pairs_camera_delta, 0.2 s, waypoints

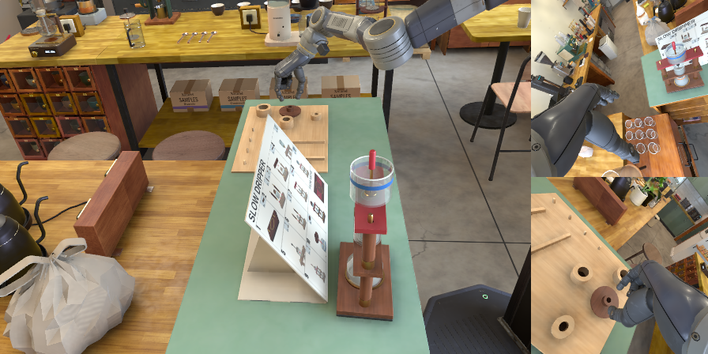R 73 -245 1366, 8 80 60, -99 13 -4, 19, tips 15 23 124, 15 71 125, 7 44 74, -10 40 66, -21 39 59. L 402 -49 455, 8 80 60, 97 -21 14, 96, tips 15 12 123, 21 -106 124, 4 -106 125, -13 -107 122, -28 -104 102. Base. Camera 1613, -8 -80 -60

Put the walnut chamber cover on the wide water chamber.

R: position x=-1 y=+2 z=+1 rotation rx=+0.1 ry=+0.0 rz=+0.1 grip=+1 thumb thumb_x=+0 thumb_y=+0 thumb_z=+0 index index_x=+0 index_y=+0 index_z=+0 middle middle_x=+0 middle_y=+0 middle_z=+0 ring ring_x=+0 ring_y=+0 ring_z=+0 little little_x=+0 little_y=+0 little_z=+0 | L: position x=+0 y=+0 z=+0 | base forward=+0 left=+0 turn_left=+0.0
